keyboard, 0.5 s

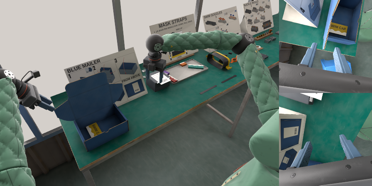R 57 607 839, 0 100 0, 88 0 -47, 66. L -413 554 594, 43 86 28, 54 0 -84, 40. Base. Camera 782, -3 64 77, 100 4 0

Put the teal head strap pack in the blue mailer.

R> d70 f3 w97 e19 x3
